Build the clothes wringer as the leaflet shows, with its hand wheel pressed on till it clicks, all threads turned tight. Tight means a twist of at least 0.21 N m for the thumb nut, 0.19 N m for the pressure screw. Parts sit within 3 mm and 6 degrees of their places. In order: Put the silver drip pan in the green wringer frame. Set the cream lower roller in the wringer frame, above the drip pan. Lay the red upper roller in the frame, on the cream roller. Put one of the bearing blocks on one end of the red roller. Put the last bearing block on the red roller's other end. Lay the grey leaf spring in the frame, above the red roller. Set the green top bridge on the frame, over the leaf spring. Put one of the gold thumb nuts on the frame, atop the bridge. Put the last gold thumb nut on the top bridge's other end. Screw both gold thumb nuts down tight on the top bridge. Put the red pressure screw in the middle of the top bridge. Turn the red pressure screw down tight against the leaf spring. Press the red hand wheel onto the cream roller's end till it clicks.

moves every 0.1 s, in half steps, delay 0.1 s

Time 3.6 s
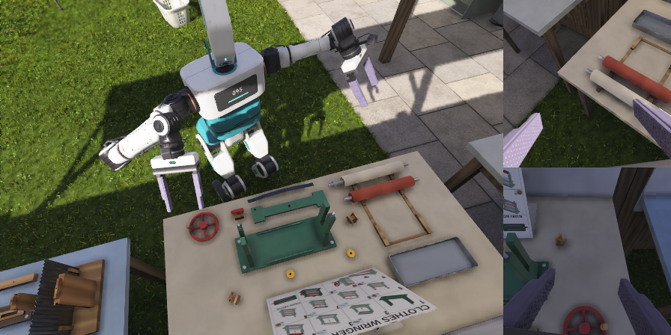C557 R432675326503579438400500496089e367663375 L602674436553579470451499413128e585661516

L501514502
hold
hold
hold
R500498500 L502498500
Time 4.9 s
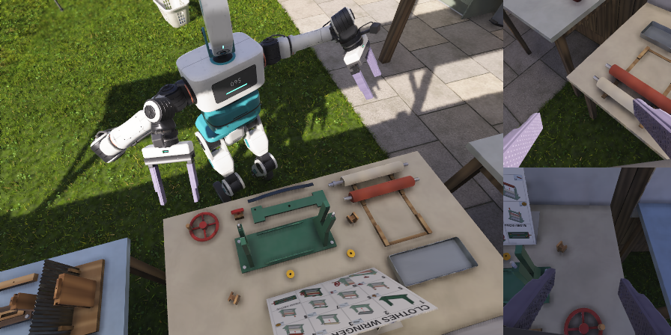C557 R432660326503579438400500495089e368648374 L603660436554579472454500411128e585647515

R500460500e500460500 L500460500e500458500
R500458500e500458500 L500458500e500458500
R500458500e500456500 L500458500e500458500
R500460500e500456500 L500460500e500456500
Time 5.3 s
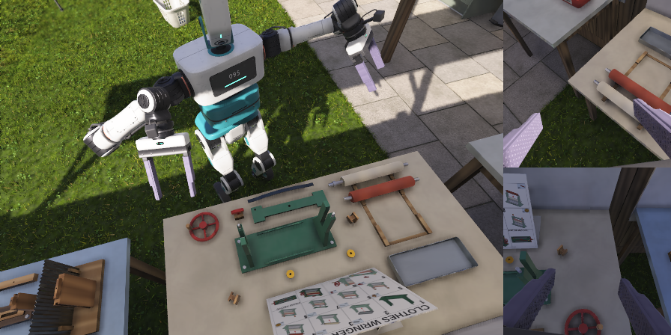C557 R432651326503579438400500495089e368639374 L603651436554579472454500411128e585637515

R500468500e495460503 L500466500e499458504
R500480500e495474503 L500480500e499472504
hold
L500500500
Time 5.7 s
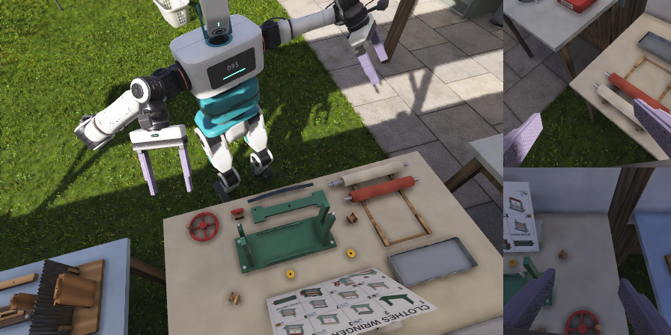C557 R432645326503579438400500495089e367633375 L602645436554579472454500411128e585632516

hold
hold
hold
R500500500 B501500502
B504500510
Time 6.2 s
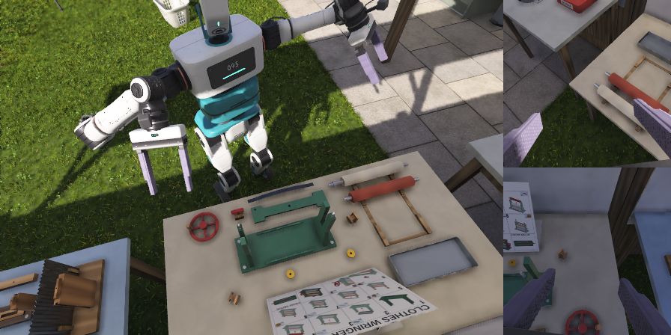C557 R432645326503579438400500495089e367633375 L602646436554579472454500411128e585632516

B508500521
R502500499 L502502501 B513500533
R504500499 B518501544
L502500501 B522501554
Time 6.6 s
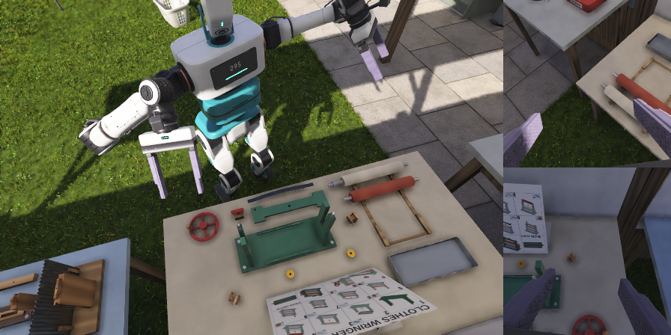C557 R446645322508579439401500488089e381633363 L608645444557579476461500408128e584632524

L504500501 B525501562
R503500499 L501500503500498500500 B527502568
B529502573
B530502576
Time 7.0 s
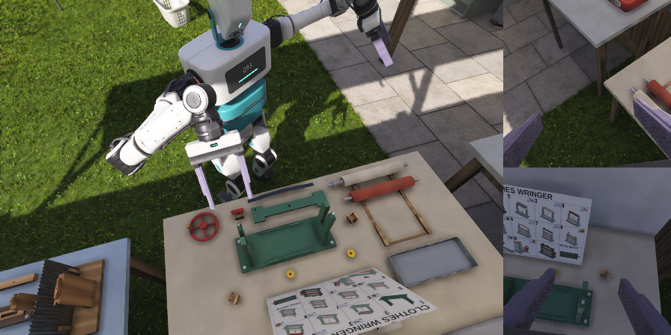C557 R479646315518579441404500472089e405633347 L618645463560579486477500403128e582632537

L502500501 B531502577
B531502576
B530502574
B527502570
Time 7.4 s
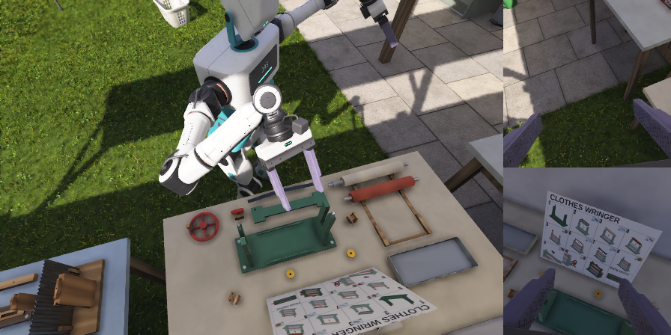C557 R532646317532579448415500448089e457633327 L628645496562579502503500400128e572632559

B525502563
B522502555
B519501546
L499500498 B514500537
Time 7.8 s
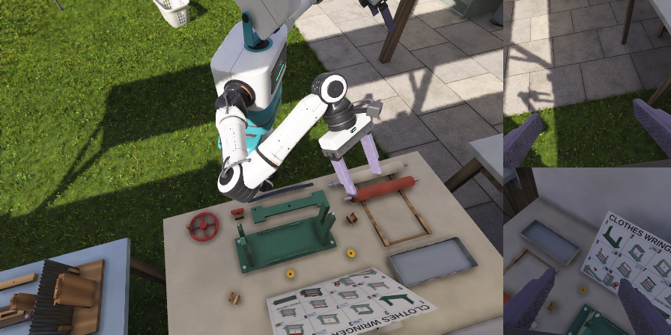C557 R568646327541579454426500433089e490633323 L629645520560579513522500402128e564632571

R497500500 L499500498 B510500525
R494498499 L499498498 B505500513
R496498498 L501498497 B502500502
B502500491
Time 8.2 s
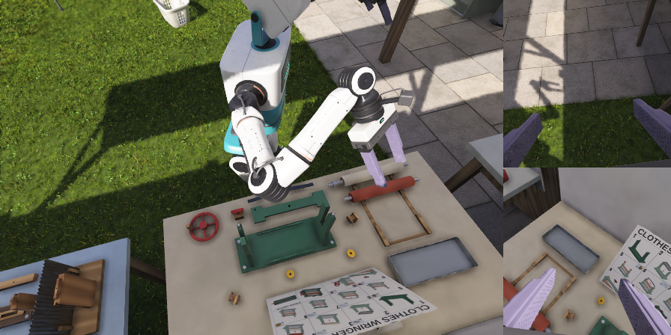C557 R580645331544579457430500428089e499633322 L629646528559579517528500404128e561632574

R499500498 B505500481
B508500472
R501502497 L502502496500502500500 B511500464
R499502498 B514499456
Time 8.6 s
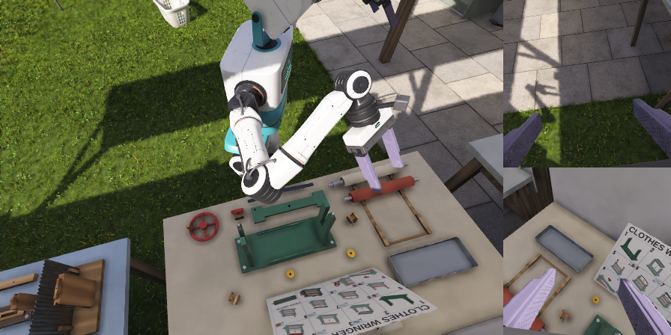C557 R575645326542579455427500432089e494633321 L634645520560579514523500403128e569632570

B516499448
R499502498 B518499440
R499500499 L501500499 B520499434
B521499429
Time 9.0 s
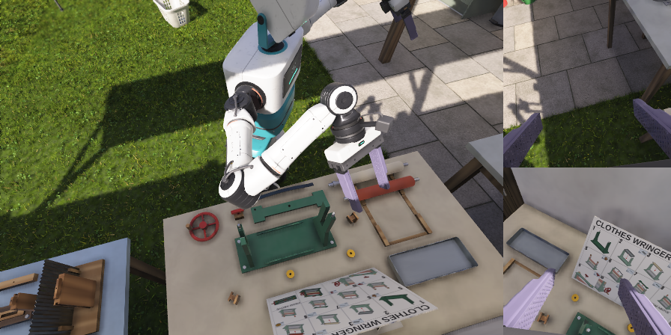C557 R559646312535579449417500444089e478633319 L648646494561579504507500400128e591632553

L500500497 B522498425
R498500499 B523498422
B524498421
B524499420
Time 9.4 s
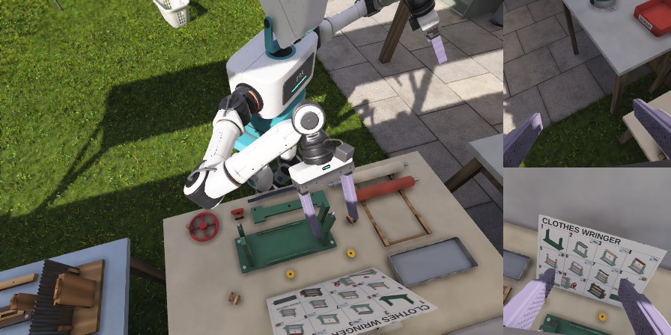C557 R533645295522579443407500464089e456633321 L660646453561579490484500401128e619632523

B524498420
B523498421
B522498424
B521499428
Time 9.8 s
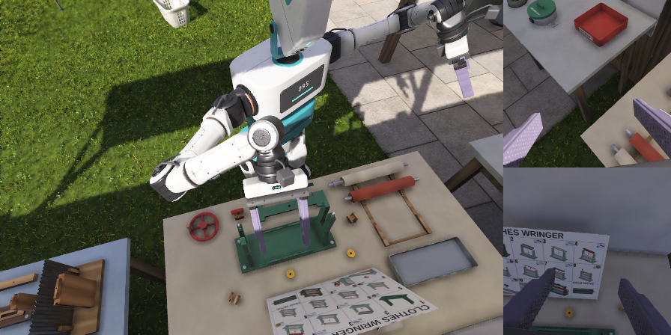C557 R498646284506579439400500491089e428633331 L663646401556579474458500409128e644632476

B520499432
B518499438
B516499445
B514499452
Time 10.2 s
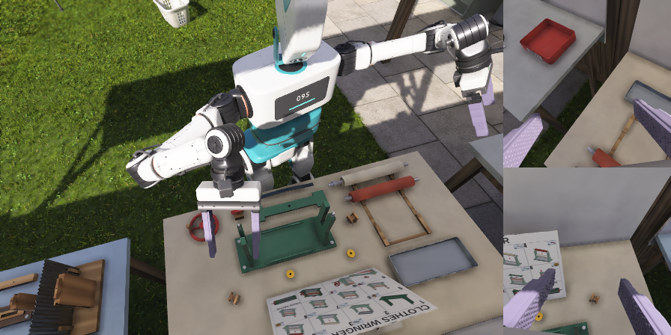C557 R470646282494579439401500511089e412633342 L656646364549579464441500419128e652632443

R502500502 L502500502 B512500460
R502500500 L502500502 B510500469
L502500502500500500500 B507500479
R502500500 B503500488
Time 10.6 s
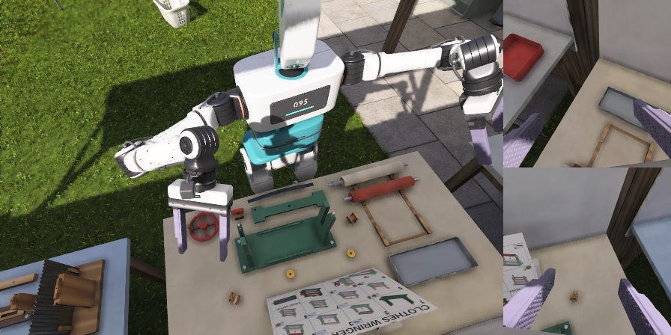C557 R455646284487579440402500522089e405633348 L649646344545579458432500426128e653632425

R502500500 L500498504 B500500494
R502498502 B498500491
B496500480
R498500500 L498500498 B494500467
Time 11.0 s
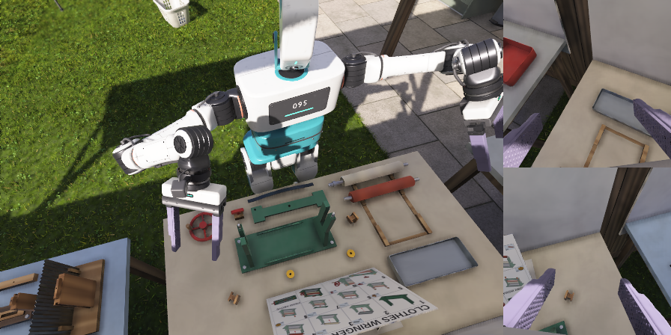C557 R451645286485579440403500525089e403633353 L647645341544579457430500428128e653632421

R496500500 B491500456
L498500498 B489501446
R498498502 B487501438
B486501431
